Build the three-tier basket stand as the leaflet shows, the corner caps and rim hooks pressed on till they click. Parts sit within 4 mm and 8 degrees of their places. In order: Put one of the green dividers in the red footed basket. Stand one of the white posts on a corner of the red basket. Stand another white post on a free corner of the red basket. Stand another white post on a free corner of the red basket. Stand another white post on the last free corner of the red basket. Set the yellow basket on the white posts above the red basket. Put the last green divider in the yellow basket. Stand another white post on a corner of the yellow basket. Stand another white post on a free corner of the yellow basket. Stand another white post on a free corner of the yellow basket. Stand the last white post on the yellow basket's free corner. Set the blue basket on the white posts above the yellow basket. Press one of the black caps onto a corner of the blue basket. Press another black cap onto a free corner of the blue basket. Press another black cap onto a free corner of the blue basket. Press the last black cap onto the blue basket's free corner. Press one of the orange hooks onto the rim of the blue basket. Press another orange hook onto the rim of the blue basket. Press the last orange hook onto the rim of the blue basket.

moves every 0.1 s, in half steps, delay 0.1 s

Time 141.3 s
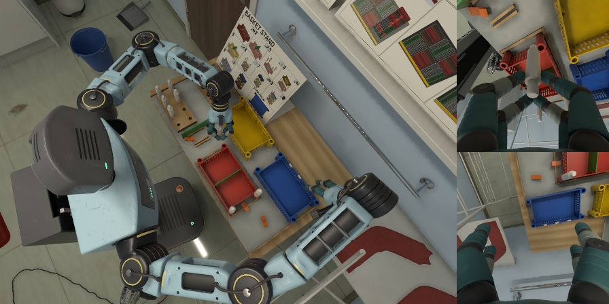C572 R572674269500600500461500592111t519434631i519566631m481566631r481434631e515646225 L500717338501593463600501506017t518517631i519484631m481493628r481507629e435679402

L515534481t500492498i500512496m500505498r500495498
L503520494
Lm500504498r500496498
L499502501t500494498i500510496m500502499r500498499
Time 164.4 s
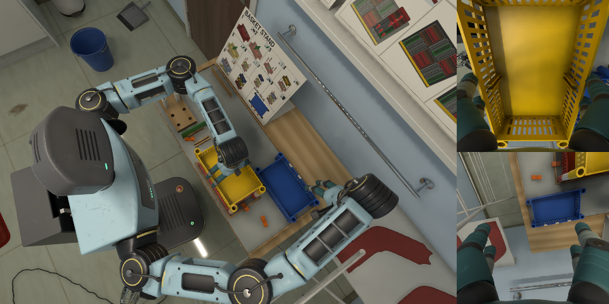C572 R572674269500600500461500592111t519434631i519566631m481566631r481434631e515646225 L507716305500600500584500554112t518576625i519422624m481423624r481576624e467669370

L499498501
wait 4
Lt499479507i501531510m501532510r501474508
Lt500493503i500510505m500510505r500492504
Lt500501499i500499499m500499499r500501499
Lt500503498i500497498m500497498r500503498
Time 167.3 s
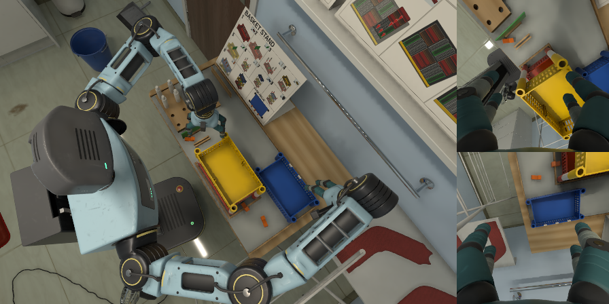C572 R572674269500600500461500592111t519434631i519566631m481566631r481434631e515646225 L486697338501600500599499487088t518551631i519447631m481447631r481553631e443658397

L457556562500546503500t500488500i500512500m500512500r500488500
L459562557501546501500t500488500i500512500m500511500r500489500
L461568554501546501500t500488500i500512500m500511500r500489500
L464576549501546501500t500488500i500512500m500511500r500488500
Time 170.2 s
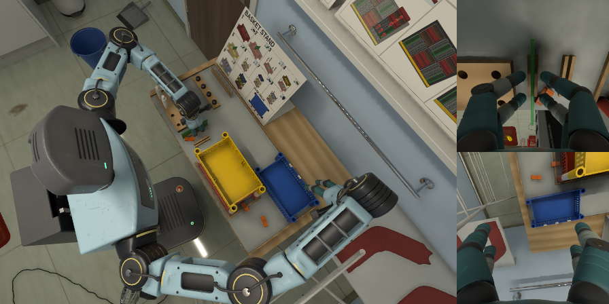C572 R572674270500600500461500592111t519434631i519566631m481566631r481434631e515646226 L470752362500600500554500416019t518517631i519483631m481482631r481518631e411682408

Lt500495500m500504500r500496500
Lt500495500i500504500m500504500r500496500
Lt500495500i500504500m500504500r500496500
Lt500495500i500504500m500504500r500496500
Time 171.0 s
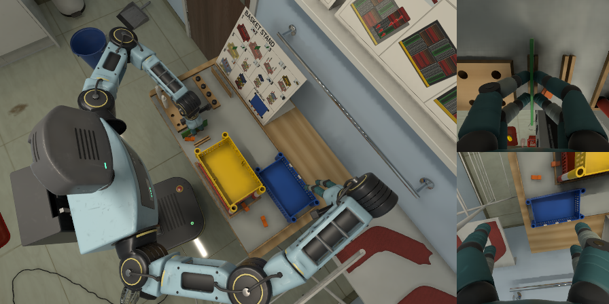C572 R572674270500600500461500592111t519434631i519566631m481566631r481434631e515646226 L470752362500600500554500416001t518507632i519490631m481490631r481509631e411682408

L499448499t500496498i500504498m500504498r500497498
L500420494t500491497i500512495m500513495r500491495
L505396486t500487494i500519491m500520491r500485491
L512384479t500487494i500521490m500520491r500482491
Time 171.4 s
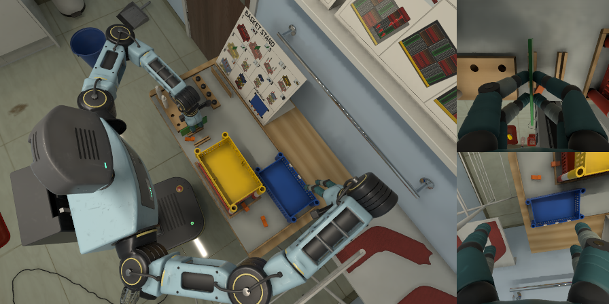C572 R572674270500600500461500592111t519434631i519566631m481566631r481434631e515646226 L470742361501600500554500416000t518505631i519490631m481491631r481507630e411679409

L519382469m500518491e547464498
L526384459e566460492
L532390447
L537396439
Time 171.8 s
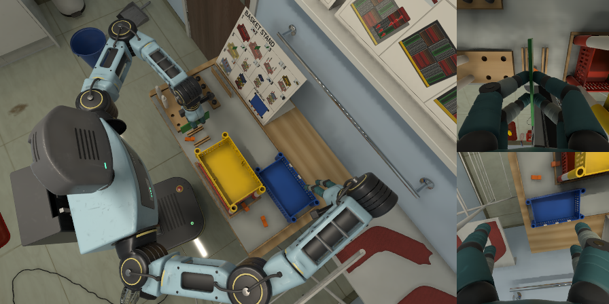C572 R572674270500600500461500592111t519434631i519566631m481566631r481434631e515646226 L474723357501600500554500416000t518505631i519491631m481492631r481506630e417673408

L543404430
L548410421
L554422413e604454444
L556432407e596442435
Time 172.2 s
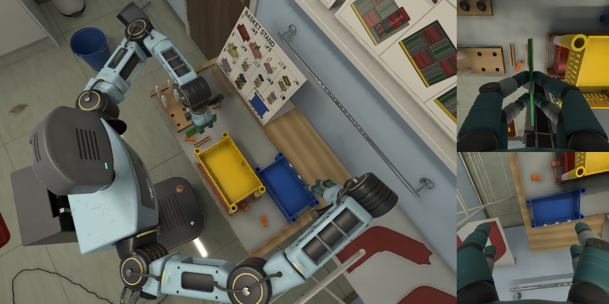C572 R572674270500600500461500592111t519434631i519566631m481566631r481434631e515646226 L481705345500600501554500416000t518505631i519491631m481492631r481506630e434666403

L559446401e589440425
L563460397e585454418
L565478396e582470409
L566494394
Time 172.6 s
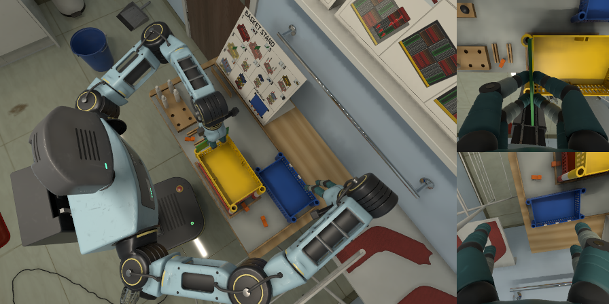C572 R572674269500600500461500592111t519434631i519566631m481566631r481434631e515646226 L494694325499600501554501416000t518505631i519491631m481492631r481506630e451656390

L562510401
L552522414
L537530439
L521534464
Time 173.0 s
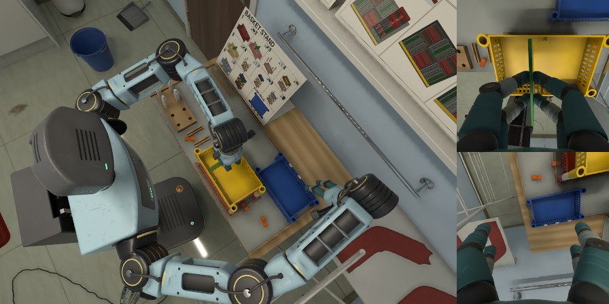C572 R573674269500600500461500592111t519434631i519566631m481566631r481434631e515646225 L505696308499600501554502416000t518505631i519491631m481492631r481506630e464654373

L508530486
L501518496
hold
hold
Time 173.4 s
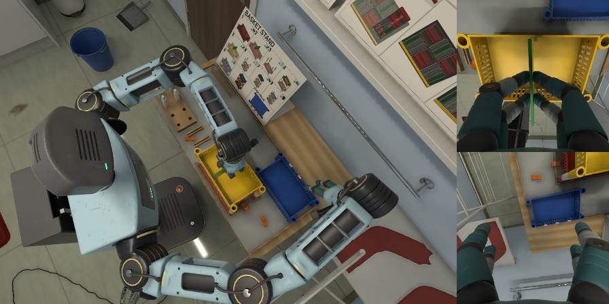C572 R572674269500600500461500592111t519434631i519566631m481566631r481434631e515646225 L507701305500600500554501416000t518505631i519491631m481492631r481506630e466656369

L497500500499500499500
hold
hold
L496498501501500501500
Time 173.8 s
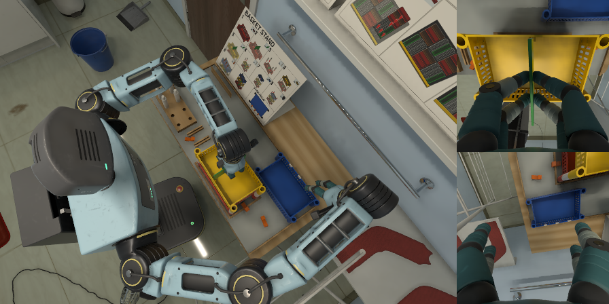C572 R572674269500600500461500592111t519434631i519566631m481566631r481434631e515646225 L507701305500600500554500416000t518505631i519491631m481492631r481506630e466656369

L496500501503500503500
L497500500507502504500
L497502500509502506500
L499502499509502506500
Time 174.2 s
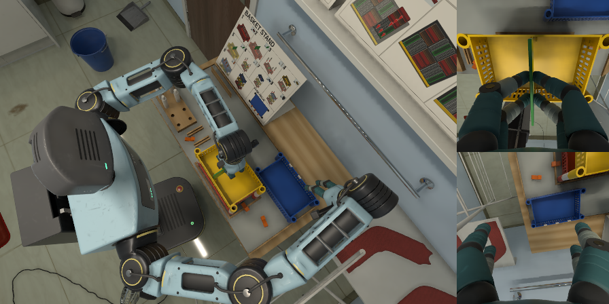C572 R572674269500600500461500592111t519434631i519566631m481566631r481434631e515646225 L507701305498600503554503416000t518505631i519491631m481492631r481506630e467656368

L497502500507502504500
L497504500506502503500
L497506503503502503500
L497510503
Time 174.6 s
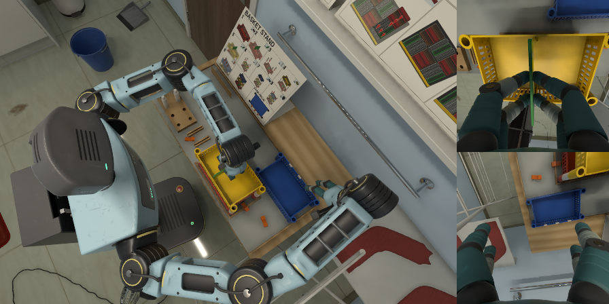C572 R572674269500600500461500592111t519434631i519566631m481566631r481434631e515646225 L507702305495600507552508415000t518505631i519491631m481492631r481506630e468656365

L497512500
L497514500
L497512500
L496512501
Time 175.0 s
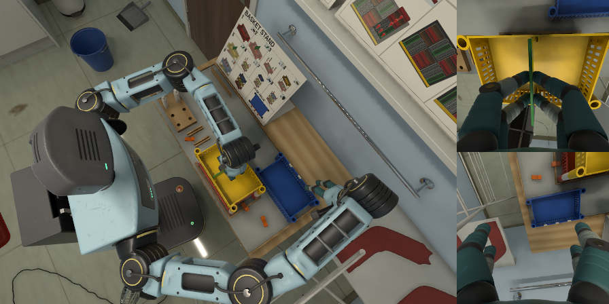C572 R572674269500600500461500592111t519434631i519566631m481566631r481434631e515646225 L507704305494600507552509415000t518505631i519491631m481492631r481506630e468657365

L496512501
L496514501
L496498501
hold
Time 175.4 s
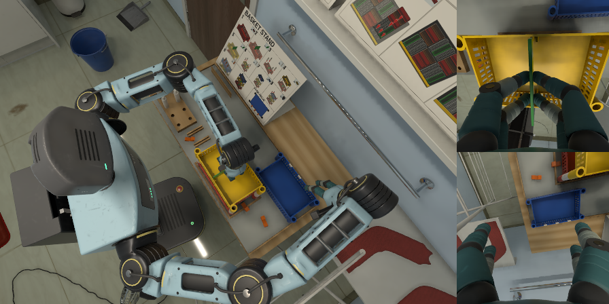C572 R572674269500600500461500592111t519434631i519566631m481566631r481434631e515646225 L507706305495600507552509415000t518505631i519491631m481492631r481506630e468658365

hold
L499500501
hold
hold
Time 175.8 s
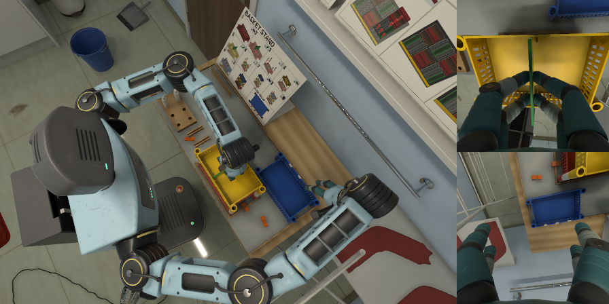C572 R573674269500600500461500592111t519434631i519566631m481566631r481434631e515646226 L507706305495600507552509415000t518505631i519491631m481492631r481506630e468657365

L496498501
L496490501
L496482501
L497474500
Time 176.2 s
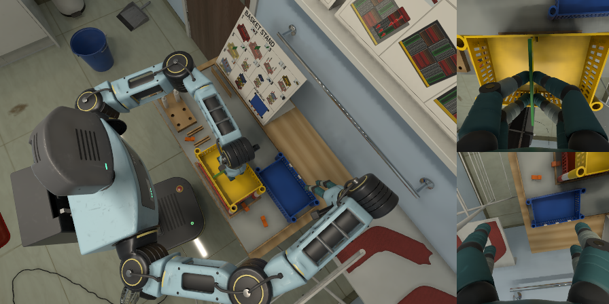C572 R572674269500600500461500592111t519434631i519566631m481566631r481434631e515646225 L507705305495600507552509415000t518505631i519491631m481492631r481506630e468657365

L497474500
L497482500
hold
hold
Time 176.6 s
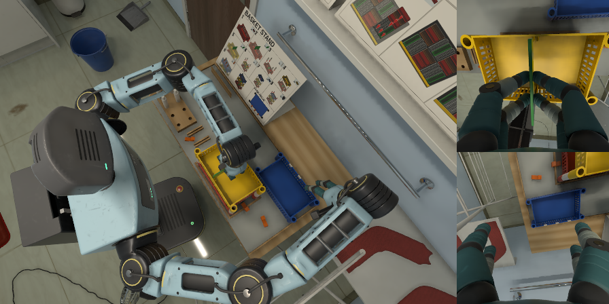C572 R572674269500600500461500592111t519434631i519566631m481566631r481434631e515646225 L507701305495600507552509415000t518505631i519491631m481492631r481506630e468656364

L496498501
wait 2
L497500503497500497500t500487493r500484491
L497502503494500494500
L497502503493500493500
L497502503493500493500
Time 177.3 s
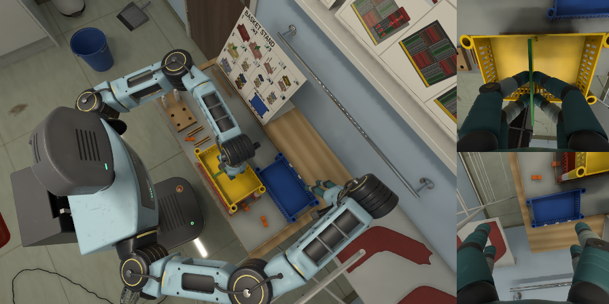C572 R572674269500600500461500592111t519434631i519566631m481566631r481434631e515646225 L507701305496600506552507415000t518505630i519491631m481492631r481506630e468656365

L496506501
L497510500
L497512500
L497514500
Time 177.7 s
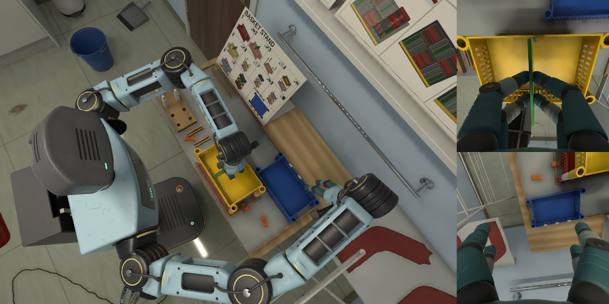C572 R572674269500600500461500592111t519434631i519566631m481566631r481434631e515646225 L507702305499600503552503415000t518505630i519491631m481492631r481506630e467657368

L496514501
L497512503
L497512503
L499512501
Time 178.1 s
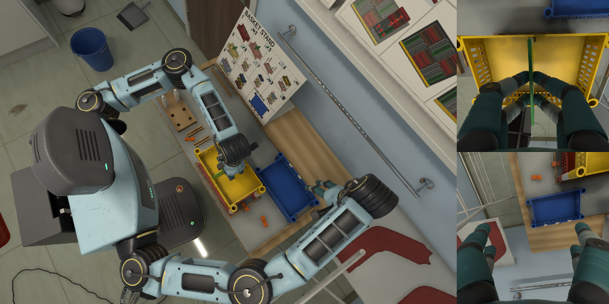C572 R572674269500600500461500592111t519434631i519566631m481566631r481434631e515646225 L507705305499600503552503415000t518505630i519491631m481492631r481506630e467658368

L497512500
L497512500
L496512501
L496512501
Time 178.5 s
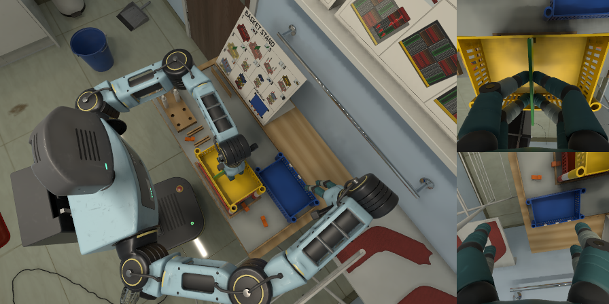C572 R572674269500600500461500592111t519434631i519566631m481566631r481434631e515646225 L507707305499600503552503415000t518505630i519491631m481492631r481506630e467659368

L496512501
L496514501
L496514501
L496512501
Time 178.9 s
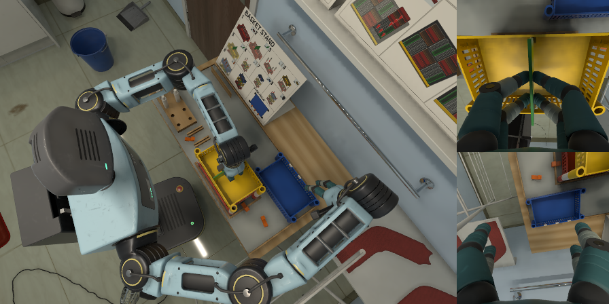C572 R572674269500600500461500592111t519434631i519566631m481566631r481434631e515646225 L507710305499600503552503415000t518505630i519491631m481492631r481506630e467660368

L497512500
L497512500
L497512500
L497512503
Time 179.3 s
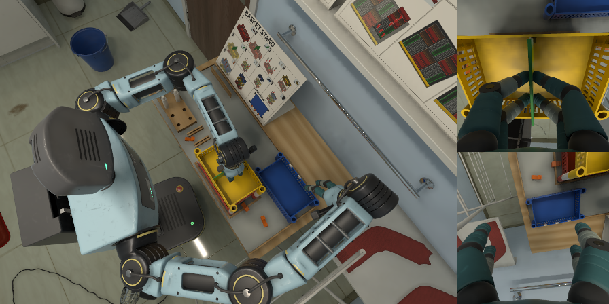C572 R572674269500600500461500592111t519434631i519566631m481566631r481434631e515646225 L507712305499600503552503415000t518505630i519491631m481492631r481506630e467661368

L497512503
L497512503
L496512501
L497512500
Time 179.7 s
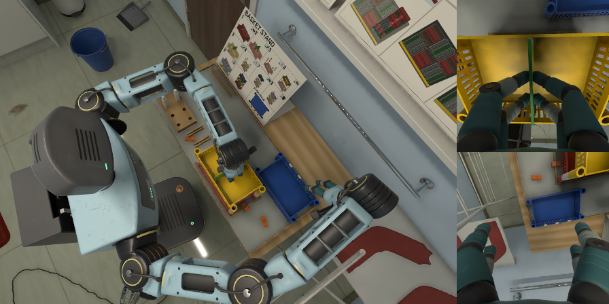C572 R572674269500600500461500592111t519434631i519566631m481566631r481434631e515646225 L507715305499600503552503415000t518505630i519491631m481492631r481506630e468662369

L497508500
hold
hold
hold
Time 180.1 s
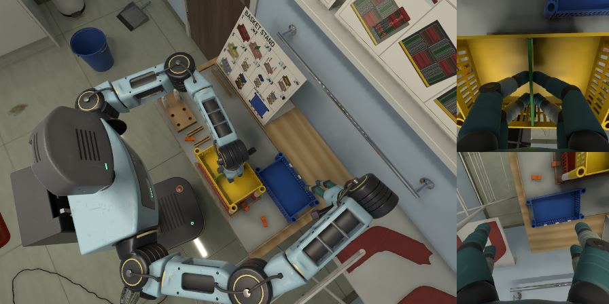C572 R572674269500600500461500592111t519434631i519566631m481566631r481434631e515646225 L507717305499600503552503415000t518505630i519491631m481492631r481506630e468663369

hold
Li500520489r500485492
L494500503
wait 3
Lt500490495i500516492m500513494r500488494
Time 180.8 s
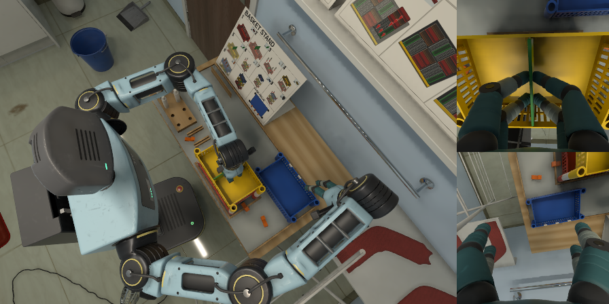C572 R572674269500600500461500592111t519434631i519566631m481566631r481434631e515646225 L507717305499600503552503415000t518505630i519491631m481492631r481506630e467663369

Lt500497498i500505498m500505498r500496498
Lt500501500i500499500m500499500r500501500
Lt500503500i500497500m500497500r500503500
Lt500505500i500495500m500495500r500505500
Lt500508500i500493500m500493500r500507500
Li500496500m500496500
Li500499500
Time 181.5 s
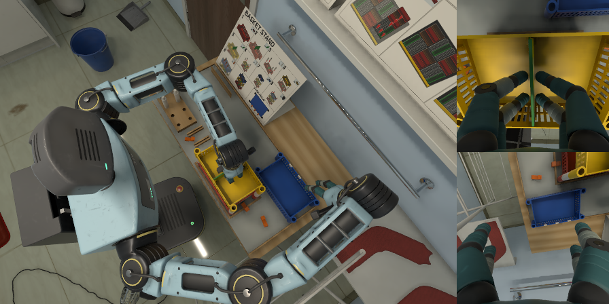C572 R572674269500600500461500592111t519434631i519566631m481566631r481434631e515646225 L507717305499600503552503415012t518512631i519485631m481486631r481513630e467663369

L497496503
L497482503
L497466503
L492458509499498499500
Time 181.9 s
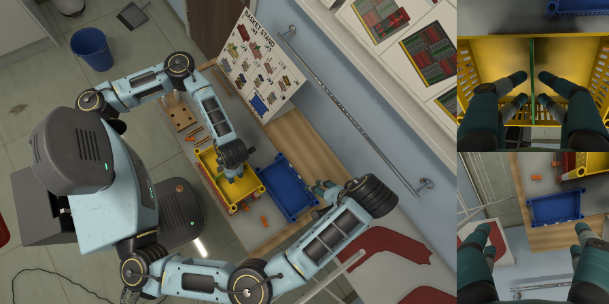C572 R572674269500600500461500592111t519434631i519566631m481566631r481434631e515646225 L507715305499600503552503415015t518515631i519485631m481485631r481515631e467663369

L483456520497494500500t500507500i500493500m500493500r500507500
L464462549496484499500t500509500i500491500m500490500r500509500
L446466576491474497500
L434476597490468499500m500495500
